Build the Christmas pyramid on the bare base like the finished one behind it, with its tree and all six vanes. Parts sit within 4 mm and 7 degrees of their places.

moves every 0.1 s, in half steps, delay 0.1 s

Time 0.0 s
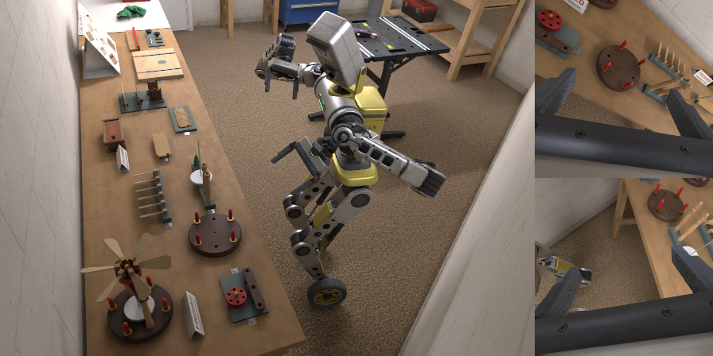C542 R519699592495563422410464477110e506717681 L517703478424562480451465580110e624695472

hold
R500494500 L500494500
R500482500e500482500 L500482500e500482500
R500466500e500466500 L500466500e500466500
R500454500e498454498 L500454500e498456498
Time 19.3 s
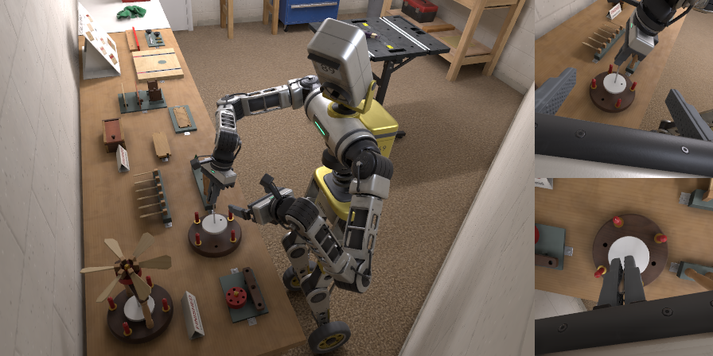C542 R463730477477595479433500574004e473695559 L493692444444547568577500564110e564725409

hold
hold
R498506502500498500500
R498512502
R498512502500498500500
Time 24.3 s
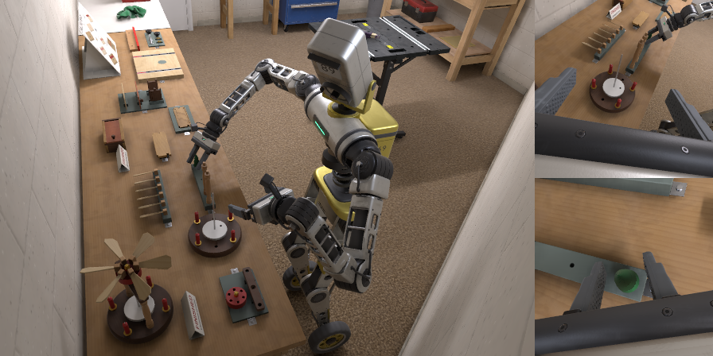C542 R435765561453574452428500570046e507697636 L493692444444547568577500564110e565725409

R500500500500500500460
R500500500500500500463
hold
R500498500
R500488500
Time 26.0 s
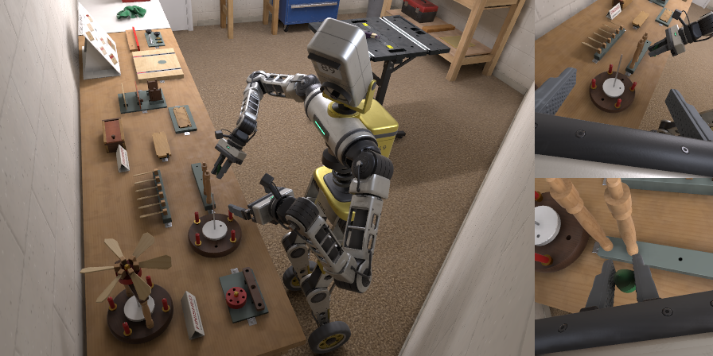C542 R462749528451574455433500574022e496707624 L493692444444547568577500564110e565725409

R519472390500504500500e439544376
R511478389500504500500e448532370
R505488389
R495500391500502500500
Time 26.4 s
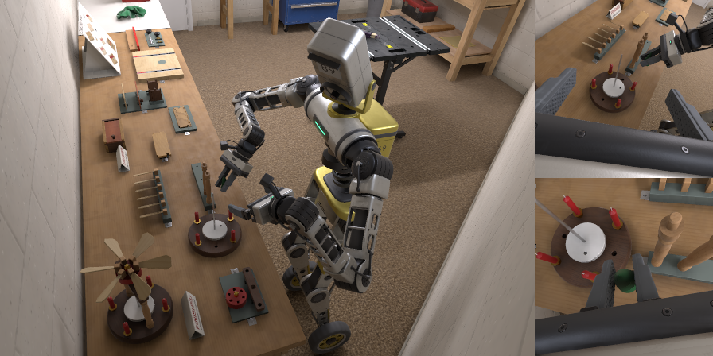C542 R467743501449575457435500576022e482717591 L493692444444547568577500564110e564725409

R491510400500502500500
R492524422498502500500
R493536446
R496548472
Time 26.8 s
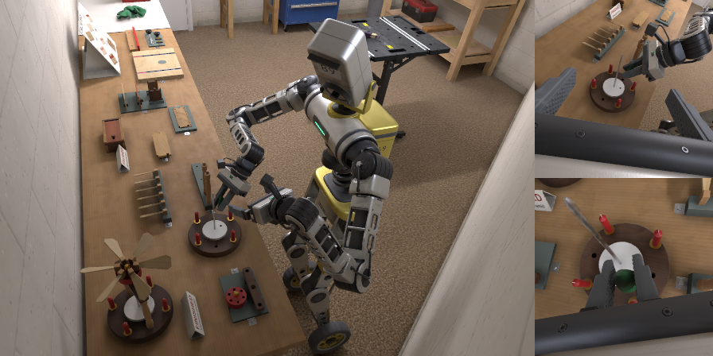C542 R466746483448575458437500577022e481720576 L493692444444547568577500564110e564725409

R498550490500500500500
R500540500
R500524502
R500512502
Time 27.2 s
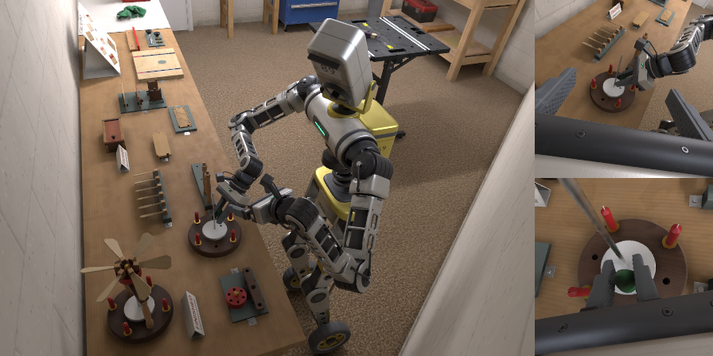C542 R465755480448574458437500578022e483724574 L493692444444547568577500564110e564725409

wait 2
R500500500
hold
R498506498
R498512498498500500500
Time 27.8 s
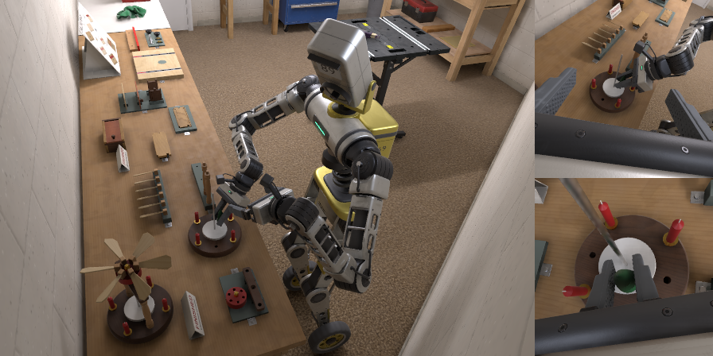C542 R465757480448574458437500578022e484724574 L493692444444547568577500564110e564725409

R500512498
R500510500
R500510500
R500512500
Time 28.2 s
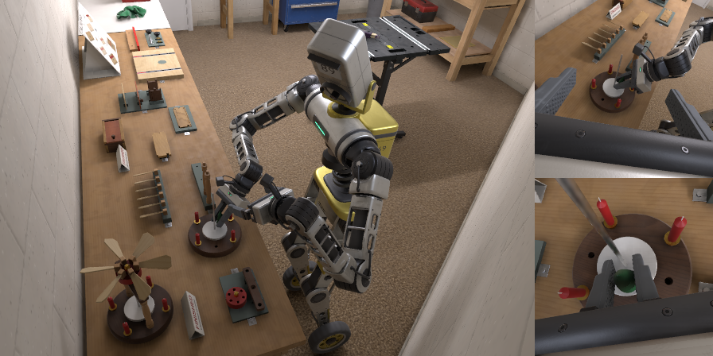C542 R465759480448574457437500577022e484725574 L493692444444547568577500564110e564725409

R500510500
R500508500
R500506500
hold
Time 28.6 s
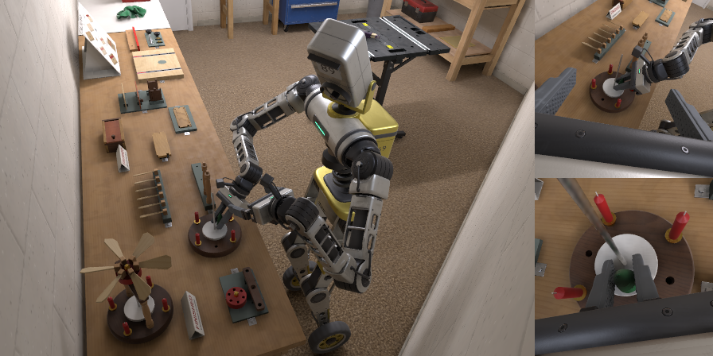C542 R465761480448574457437500577022e485726575 L493692444444547568577500564110e564725409

hold
R500502500500500500516
hold
hold
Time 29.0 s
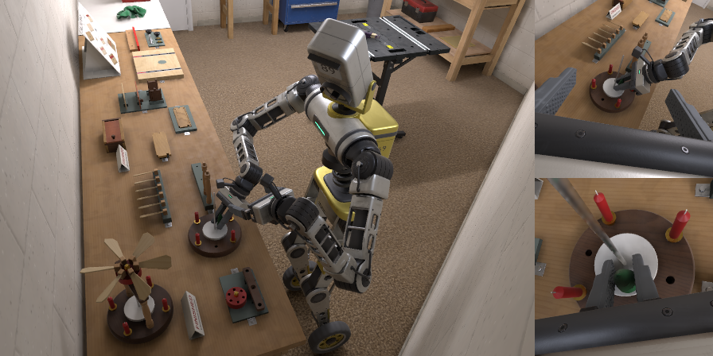C542 R465761480448574457437500577027e485726575 L493692444444547568577500564110e564725409

hold
R502496502
R510486508
R518472517
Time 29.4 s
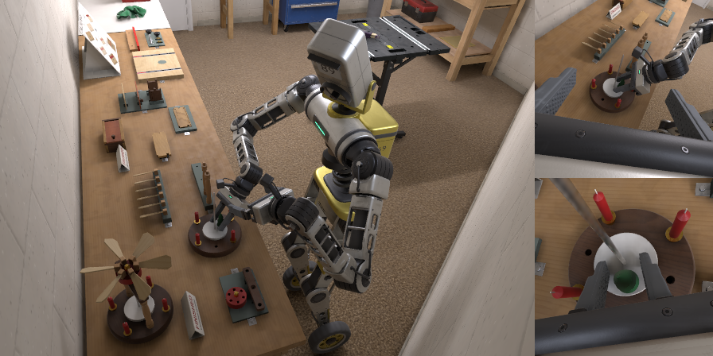C542 R466761480448574457437500577038e485726575 L493692444444547568577500564110e564725409

R531452528500500498500e491484516
R537440539501502496500e488478519
R526440556506506491500
R511446571511510483497
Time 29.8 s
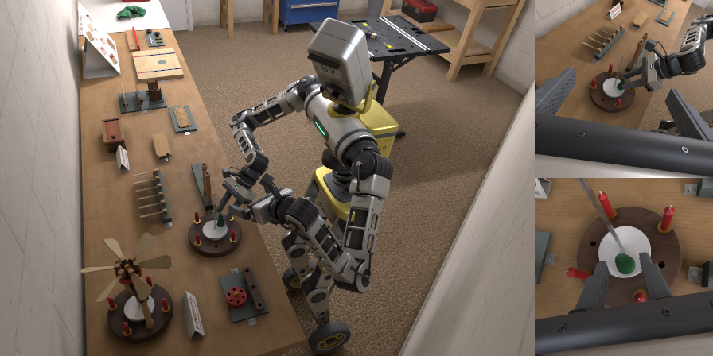C542 R471752486449575457437501578038e483723578 L493692444444547568577500564110e564725409

R491454590515514474500
R477458601520520469500
R468462601522522469500
R466468589520520471500e487452544
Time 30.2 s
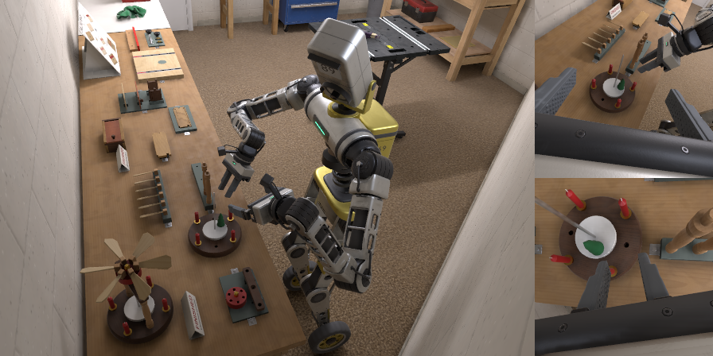C542 R469740506460588473448502585035e480715590 L493692444444547568577500564110e564725409

R462484559516514478500e486450532
R455498528510510488500e490466512
R453510500
R454516487502502498500
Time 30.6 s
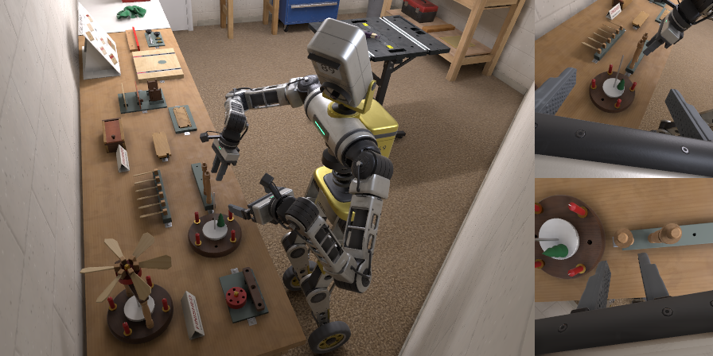C542 R462738517470594485456500590035e478708594 L493692444444547568577500564110e565725409

R464514485
R477508489
R491504494
hold
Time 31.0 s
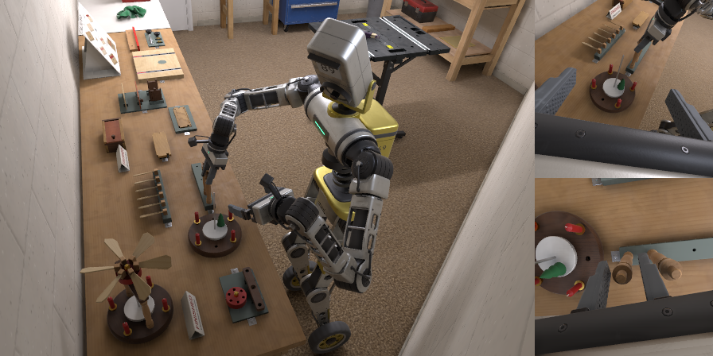C542 R454740514471595486456500590035e477708591 L493692444444547568577500564110e565725409

hold
hold
R500500500500500500465
hold
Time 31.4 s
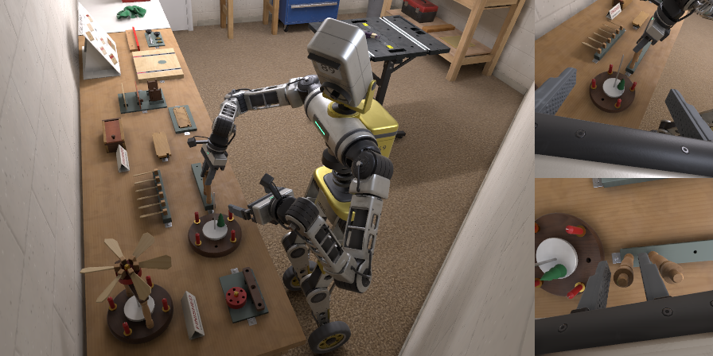C542 R454741514471595486456500590026e477708591 L493692444444547568577500564110e565725409

hold
hold
R500498500
R500486500
R502470498
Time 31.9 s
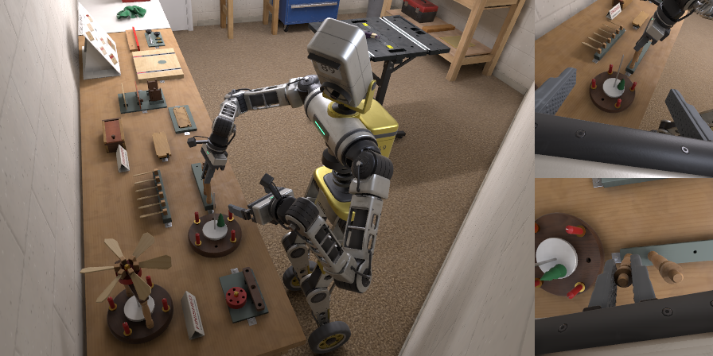C542 R454740514471595486456500590018e477708591 L493692444444547568577500564110e565725409

R506448491
R512432481e480458474
R525420462500502500500e473428459
R535418443500504500500e472406445
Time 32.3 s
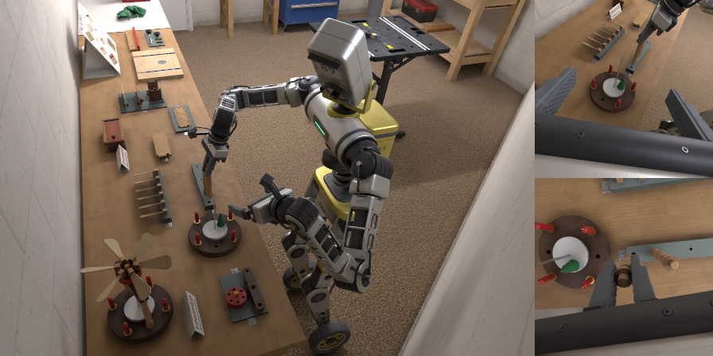C542 R456728511471595486457500590018e475703588 L493692444444547568577500564110e564725409

R543428425500506500500e478400427
R547444414500506500500e489406419 Le498500500
R545464406500504500500e500424406
R540482399500504500500e509456400
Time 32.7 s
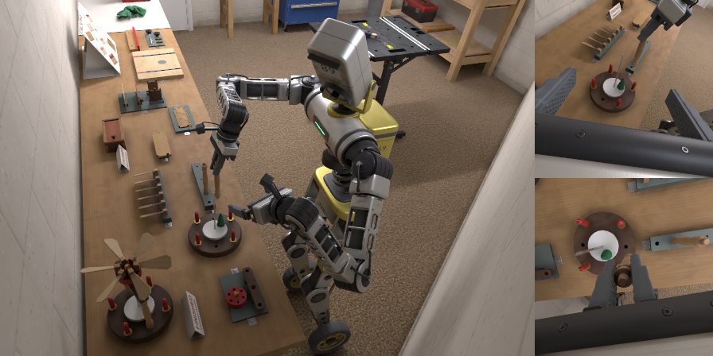C542 R466713492470594487461500592018e471679568 L493692444444547568577500564110e564725409

R523502395500506498500
R505516397498506500500
R485532409498504500500
R472542424498504500500
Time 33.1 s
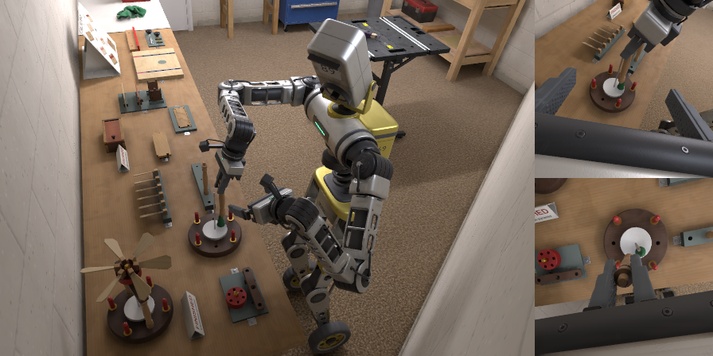C542 R469716471470595489465500594018e476677547 L493692444444547568577500564110e564725409

R473554449
R482558471
R490560490
R495556497
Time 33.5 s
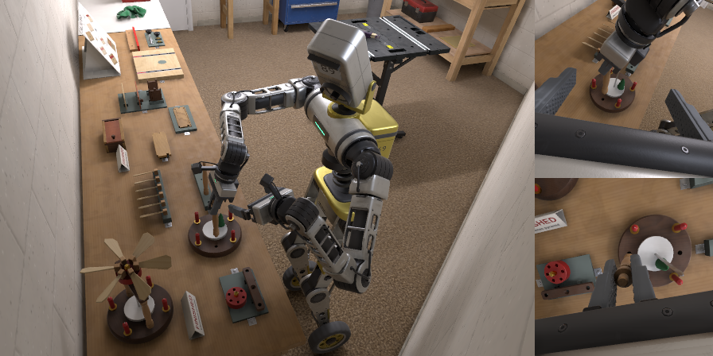C542 R465726463470595489466500594018e478681541 L493692444444547568577500564110e564725409

R498544500
R500528502
R500512502
hold
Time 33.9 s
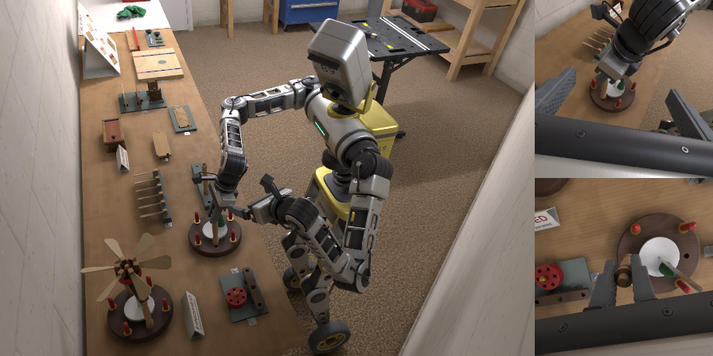C542 R465735463470595488466500594018e478686541 L493692444444547568577500564110e564725409

hold
R500506500
R500512500
R500512500
R500508500
